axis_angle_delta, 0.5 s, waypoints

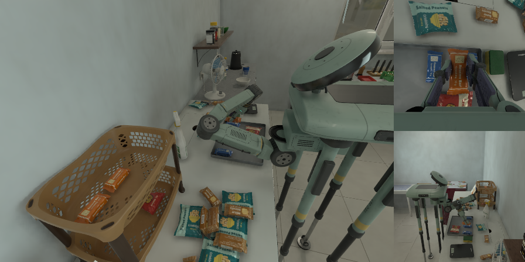R 482 -322 1014, 48 -26 -84, -9 -97 24, 32. Base. Camera 397 722 1627, 25 -79 -56, -96 -26 -7

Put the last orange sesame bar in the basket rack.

position: 2.7 17.5 10.2; rotation: -0.04 -0.19 0.98 21.7; gripper: 3.1
base: 0.0 0.0 0.0
